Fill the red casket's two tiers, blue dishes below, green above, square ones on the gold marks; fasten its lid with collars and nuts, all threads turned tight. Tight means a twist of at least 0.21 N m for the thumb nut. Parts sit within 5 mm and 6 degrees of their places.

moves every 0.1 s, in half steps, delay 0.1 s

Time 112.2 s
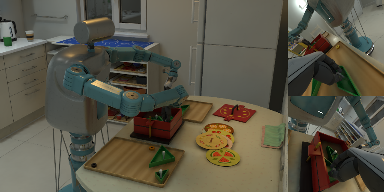C521 R529688656496600504468495594006t515535624i525557626m507556625e484639594 L541698781500600500541500591004t515463625i524445626m506443625e488628797

Rt500498500i500502500m500503500 L500396497t501490496i498506497m500505498e483456519
Ri500502500 L500384492499498499500e484452518
R500490500m500502500 L495390474500490500500i498507498
R500474500 L491402447499478501500
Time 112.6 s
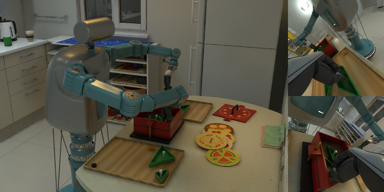C521 R529688656496600504468495594011t515534624i525559626m507559625e484639594 L541675779501600500538500592004t515463624i524445626m506443625e484619802

R498456480499504499500e495472474 L489424422499468501500
R494446448499510499500i500501500m500501500e481468446 L488448401499460501500
R488454412499516499500i499501500e465476423 L484470388499456501500
R485474389500518500500e450488415 L483486381497454500500
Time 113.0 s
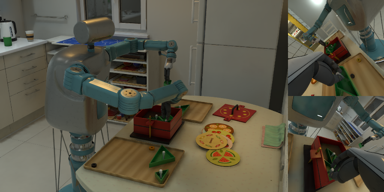C521 R528679649497600503472496596011t515534624i525560626m507560625e482634589 L538663763500600501516499599004t515463624i524446626m506443625e479616805

R483490378500520500500e440492417 L483494381497452500500
R482498374499522499500 L480498381497452500500
R482500374497522500500 L474500381496452498500
R482502374497520500500 L472502381496454498500e519486488
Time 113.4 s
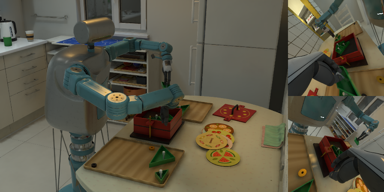C521 R524677620499600503489497599012t515534624i524561626m507560625e466632568 L533662735500600500478500597004t515463624i524446626m506443625e478615806

R482500374497520500500 L469502383497454500500
R483500372497522500500e442486456 L464500385499454499500t503490497
R483500372497522500500e446484463 L459500385499456499500
R482500374497522500500e453488471 L456500384497456500500
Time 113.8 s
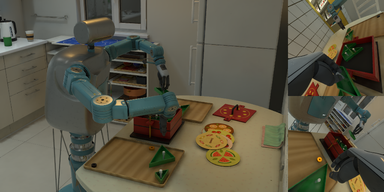C521 R521677593499600501505499600012t515534624i524561626m507560625e454630558 L526662711501600500448500585004t515463624i524446626m506443625e487610799

R483504375497520500500e459492478 L453502387497456500500
R483506375497520500500e468492484 L452500389497456500500
R484520382497520500500 L450500390497458500500
R487542399497518500500 L450504390499458499500
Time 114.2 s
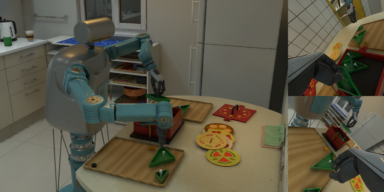C521 R517679567500600500520500598012t515534624i524561626m507560625e447629555 L516662687501600500424501565004t515463624i524446626m506443625e504604776

R490562429497512500500 L451510394499458499500
R496570467 L456516401499460499500
R499560493 L463528424497470500500
R501542501 L477544456497482500500
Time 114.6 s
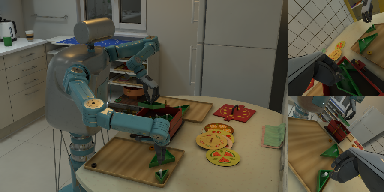C521 R516692558500600500525500597012t515534624i524561626m507560625e448634556 L507666667502600500410502543004t515463624i524446626m506443625e512605745

R501522501 L491546481
L497534494
R499502501 L499518499
L499508501
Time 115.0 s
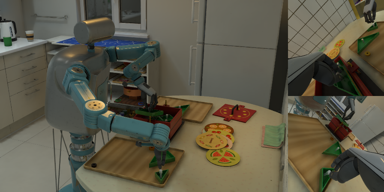C521 R516695558500600499525501597012t515534624i524561626m507560625e448635556 L506673665503600499408503540004t515463624i524446626m506443625e513610740

R500500500
hold
hold
hold
R501506501t500495500i500504500m500505500 L506502503496500498500
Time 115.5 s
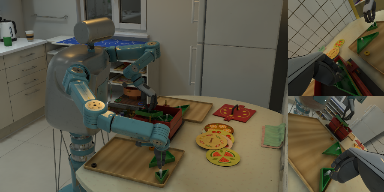C521 R516695558500600499525501597012t515534624i524561626m507560625e448635556 L506674665502600499408503540004t515463624i524446626m506443625e513610740

R503512503 L508508506492500497500
R503516503501500499500 L507520507e501510513
R503516503 L503526506496500498500e500512506
R501522501 L497526500
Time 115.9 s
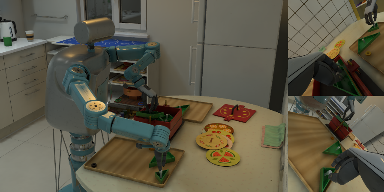C521 R516698559500600500525500597021t515529624i524564626m507565625e449636557 L507677666504600495408506540004t515463624i524446626m506443625e513613743

R500526500 L494524497
R500524500 L494518497t501490498i499507497
R500514500 L496510498
R500506500 L497504500
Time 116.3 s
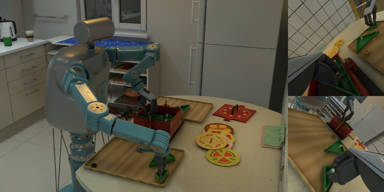C521 R516702559500600500525500597021t515529624i524565626m507565625e450638558 L506681665504600494408506540004t515463625i524446626m506443625e514616741

R500502500
hold
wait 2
Rt500505500i500494500m500496500 L501502499503496503500
L501504499503494506500
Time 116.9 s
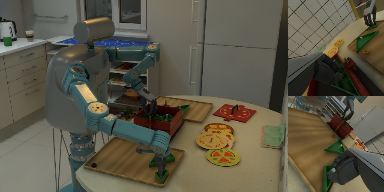C521 R516703559500600500525500597021t515529624i524565626m507565625e450638558 L506681665504600494408506540003t515463625i525446626m506443625e514616741

Rt500505500i500494499m500495500 L500514500
Rt500504500i500493499m500495500 L500522500
Rt500504500i500494500m500495500 L500526500501500501500
Rt500504500m500495500 L500524500
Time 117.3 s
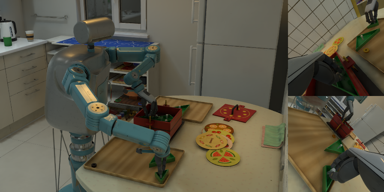C521 R516702559500600500525500597009t515534624i524557625m507559625e450638558 L506685665502600496407503537003t515463625i525447626m506443625e514619740

Rt500499500i500501500m500495500 L500518500
Rt500502499i499497499m500499500 L500514500
Rt501506498i499495498m499499499
Rt501510497i499494498m499499498 Lt503490496
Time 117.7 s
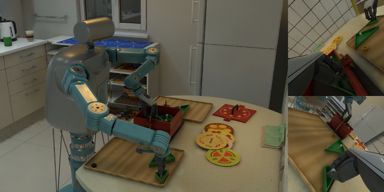C521 R516702559500600500525500597007t515534625i524556626m507556626e450638558 L506688665501600496407502537003t515463625i525447626m506443625e514620740

Rm500498498
Ri499496499
Rm500497499
hold
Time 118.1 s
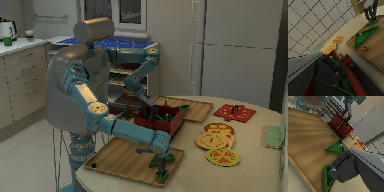C521 R516703559500600500525500597005t514536624i524554625m507556625e450638558 L506688665501600496407502537003t515463624i525447625m506443625e514620740

hold
R500484500 Lt501495499i499503499m500502499
R500462500 Lt500500501i500501500m500501500
R500430500 Lt500501500i500499500m500499500
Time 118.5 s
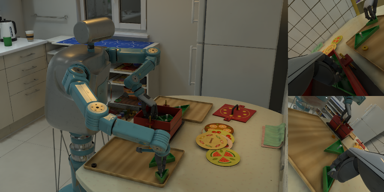C521 R516699559500600500525500597005t514536624i524554626m506556625e449637557 L506688665501600496407502537004t515464625i525446626m506443625e514620740

R501404504e486456483 Lt500501500i500498500m500498500
R505394523 Lt500502499i500497500m500497500e500494497
R510400548 L500498500t500503499i500497500m500497500
R517422578 L500486500t500507500i500488500m500492500
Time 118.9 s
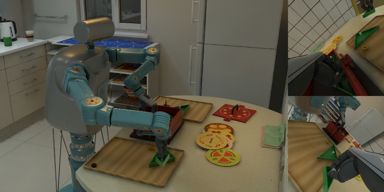C521 R518678564501600500525500597005t514536624i524555626m506556625e447628554 L506688665501600496407502537009t515466624i525443626m506440625e514620740

R522446601 L500468503t500505500i499491499m500494500
R524468615 L507440510500502500500m500497500
R526480619e525498512 L518420524500506500500i499499500e496444545
R526490619e532498516 L536432555500512500500e490446590
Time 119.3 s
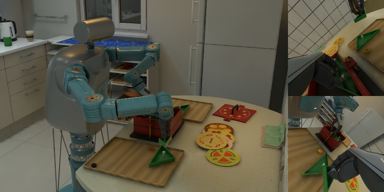C521 R522670586500600499525501597005t514536624i524555626m506556625e450627556 L507677668501600496408503539021t515471624i524435625m506435625e513612745

R526496622t502508498i498495498m500496498e539502521 L553456582501520501500e473464628
R526498622504498499500t502509498i498494498e546506528 L564476596501524501500e461484645
R526498622t502507498i499495498m500497498e550506532 L566486600503524500500e447494639
R526500619501500499500t502508498i499495498e554504539 L566492600501524499500e441502626
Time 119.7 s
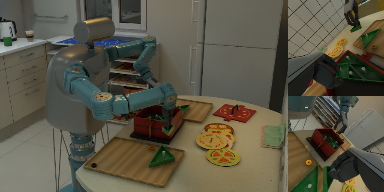C521 R528669612500600501524499597004t515536624i524554626m506556625e459628561 L520670686500600497415502553021t515471624i524435625m506436625e506607773

R526500619m500496499e557504545 L567496599501524499500e435504609
R527500621501500499500t502509497i498494498e558502552 L567498599501524501500
R527500621t502510497e560500559 L567500599503524500500
R526500619m499496498e561498566 L567500599501524499500
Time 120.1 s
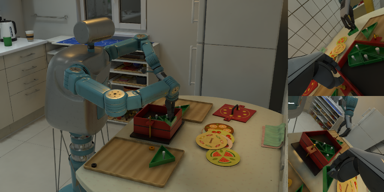C521 R533669637501600501524499597004t515536624i524554626m507556625e472628573 L534669707500600498426501567021t515471624i524435625m506436625e493608793

R526500619501500499500e556500571 L567504602501524499500
R526500619e553498579 L567508602503524500500
R526500619e549498586 L564516599503524500500
R524502615501500499500e543498589 L563528595501524499500
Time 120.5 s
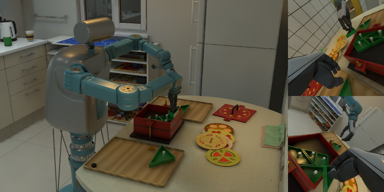C521 R539670663501600501524499597004t515536624i524554626m506556625e484627589 L548671728499600499438501578021t515471624i524435625m506436625e485611800

R522506607e535498586 L559542588501524499500
R519506590e525500576 L542564565503518497500
R514508570e517502561 L523582536503510497500
R509512538e508506534 L510582516
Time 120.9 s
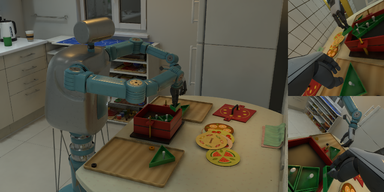C521 R542671681501600502524498597004t515536624i524554626m506556625e489627603 L556681742500600499448501585021t515471624i524435625m506436625e486616800

R504516513501500499500e503508511 L503566503
R501512501 L500546500
L500528500500500500500
L500514500
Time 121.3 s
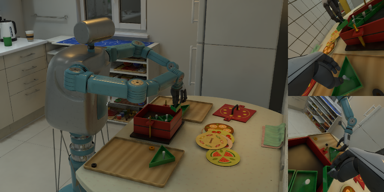C521 R543673684501600502524498597004t515536624i524554626m506556625e490628608 L557694743500600500448500586021t515471624i524435625m506436625e488621798

hold
hold
hold
hold
R494506497501500501500 L500512497
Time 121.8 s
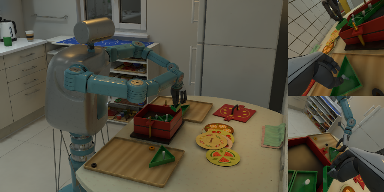C521 R543673684501600502524497597004t515536624i524554626m506556625e490628608 L557695743500600500448500586021t515471624i524435625m506436625e489622798

R490512496503500503500 L500524497
R493520496503500503500 L500530497500502500500
R499526499 L501528499
R503528500 L500522500
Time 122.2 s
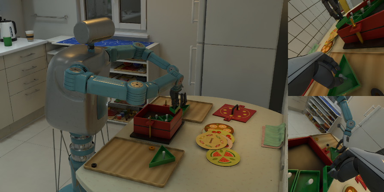C521 R542676683500600504524496597004t515536624i524554626m506556625e490630606 L557700742500600500449500586021t515471624i524435625m506436625e490624797

R504524502t501510497i498493497 L500516500
R504514502
R504508502
hold
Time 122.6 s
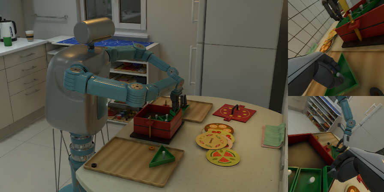C521 R543681684500600504524496597004t514536624i524554625m506556625e489633608 L557703742500600500449500586021t515471624i524435625m506436625e490626796

R501502501
hold
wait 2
R499504501 Lt500495500i500505500m500504500
R499508501500502497500
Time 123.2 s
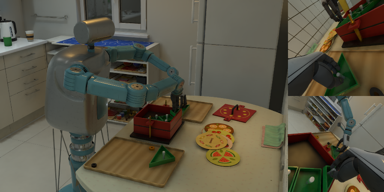C521 R543681684500600504524496597004t514536624i524554625m506556625e489633608 L557703742500600500449500586021t515471624i524435625m506436625e490626796

R500516500 Li500506500m500504500
R501520499 Lt500496500i500506500m500504500
R500524500 Lt500496500i500506500m500504500
R500522500 Lt500496500i500506500m500504500
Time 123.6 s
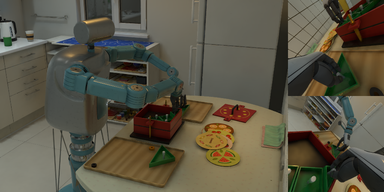C521 R543684684501600504525496597004t514536624i524554625m506556625e489635608 L557703742500600500449500586011t515466624i524442626m506440625e490626796

R500518500 Lt500501500i500502500m500504501
R500512500 Lm500502500
R500506500 Lt500495498i499504498m500501499
R500502500 Lt501489497i499505498m500501498
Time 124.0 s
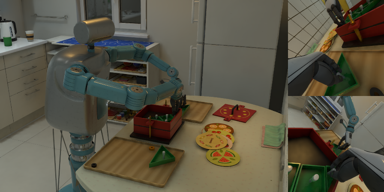C521 R543688684501600504525496597004t514536624i524554625m506556625e489637608 L557703742500600500449500586007t515467625i524445626m506444626e490626796

hold
Lt501491498m500502499
Lm500503499
hold
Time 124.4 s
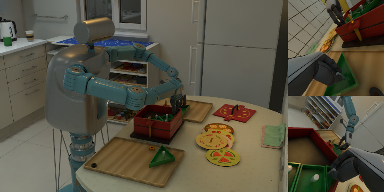C521 R543688684501600504525496597004t514536624i524554625m506556625e489637608 L557703742500600500449500586004t515464624i524446626m507443625e490626796

hold
Rt500505499i499497499m500498499 L500484500i498505498m499504498
Rt500499500i500499500m500499500 L500462500
Ri500501500m500501500 L500428500t501492497
Rt500499500i500502500m500502500 L499400499t502491497
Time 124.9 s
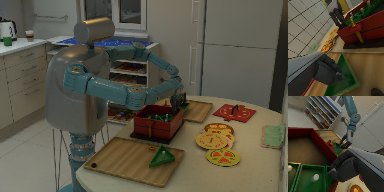C521 R543688684501600504525496597006t514535624i524555626m506556625e489637608 L557695742500600500449500586004t515464624i524446625m506443625e489623798

Rt500498500i500503500m500503500 L497384494500494500500t502490497i499506498m500505498e486452514
R500500500t500497500i500503500m500503500 L492382486501486501500
R500486500t501493500i500510500m500508500 L478398466501468501500
R499474499t501496500i500508500m500506500 L464420448500452500500
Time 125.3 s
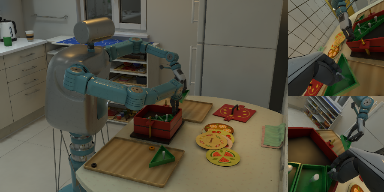C521 R543688684501600504525496597011t514533624i524558626m506559625e488637608 L556674740500600500443500582004t515463624i524446625m506443625e486615800

R495462480500504500500t501497500i500506500 L458446438500444500500
R490456457500510500500e493470446 L456466434499440501500
R485460429500516500500m501500500 L458480430497436500500e526484475
R477474406499522501500 L456486425499432499500e546484456
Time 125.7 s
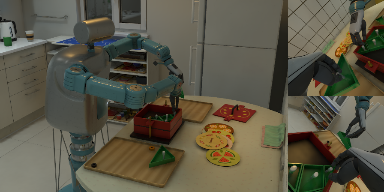C521 R541679676502600504531496595021t515529624i524565626m506565625e487632598 L546663726500600501412500548004t515463624i524446625m506443625e486608799

R473486390499526501500 L454494425499430499500e561480436
R471494386499526501500 L452496424499430499500e571470410
R471496386499526501500 L452500424499428499500
R473498388499526501500 L452504424500428497500
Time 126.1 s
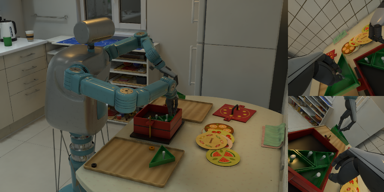C521 R535677652502600502549497587021t515529624i524565626m507564625e475629577 L536662710501600500400501499004t515463624i524446625m506443625e500602781

R474500386500526503500 L454510425501430499500e561474356
R473502388500526503500 L453516428500434500500e544478355
R471502386499526501500 L462526443500446500500e528494379
R471504386497526503500 L475542463500466500500e517514417
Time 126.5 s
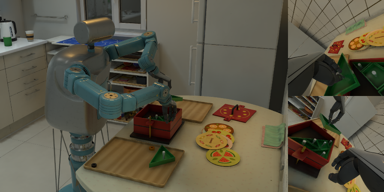C521 R530677631502600502563497578021t515529624i524565626m507564625e464628565 L528665697502600501409502458004t515463624i524446625m506443625e509599759

R473510388497526503500 L489546483500482500500
R474516389499526501500 L497536494
R475530399499524501500 L499520499
R479546417499520501500 L500508500
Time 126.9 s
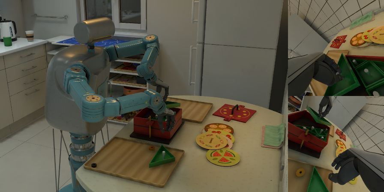C521 R524681605501600501578499563021t515529624i524565626m507564625e444628553 L525673693502600502415503448004t515463624i524446625m506443625e512603747

R487558446499512501500e472504491
R493562476
R499550493
R500536500
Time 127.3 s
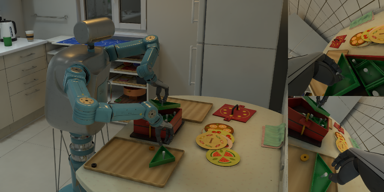C521 R522692598500600500581500559021t515529624i524565626m507564625e440630552 L526674693502600501415503448004t515463624i524446625m506443625e512603747

R500520500
hold
hold
hold
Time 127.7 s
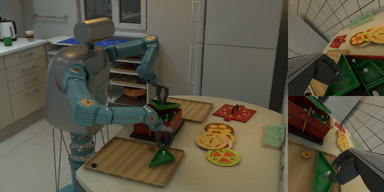C521 R522695598500600500581500559021t515529624i524565626m507564625e440631552 L526674693502600501415503448004t515463624i524446625m506443625e512603747

Lt501491497m500506497
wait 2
R501512501 L497504497503500497500
R500524503 L494510497506500494500
R499532501499502501500 L496520498
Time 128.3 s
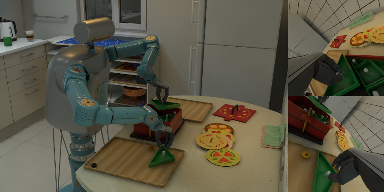C521 R522696598500600500581500559021t515529624i524565626m507564625e441631553 L525674693503600503415504448004t515463624i524446625m506443625e512604745

R500530500 L497526500
R501522501 L500526503
R500516500 L503520503501500499500
L501516504
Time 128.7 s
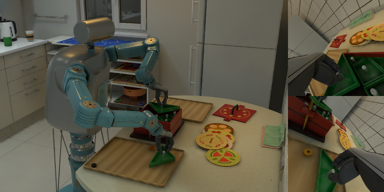C521 R522702599500600500581501558021t515529624i524565626m507564625e442633553 L525679693505600504415506448004t515463624i524446625m506443625e513607744

L500510503
hold
hold
hold
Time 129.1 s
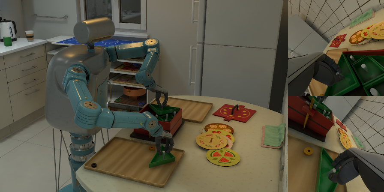C521 R522702598500600500581500558021t515529624i524565626m507564625e442633553 L525681694505600505415507448004t515463624i524446625m506443625e513608744

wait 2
Rt500505500i500494500m500496500 L501502499
L501506499
Rt500505500i500494500m500496500 L500514500
Rt500505500i500493499m500495500 L499522501
Rt500504500i500494500 L500526500
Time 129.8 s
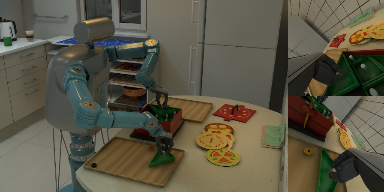C521 R522702598500600500581500558011t515533624i524559626m507560625e442633553 L525683694505600505415507448004t515463624i524446625m506443625e513610744

Rt500505500i500494500m500495500 L500524500
Rt500501500i499499500m499500500 L500518500
Rt501505498i499498499m499498499 L500512500
Rt501509497i499497498m499497498
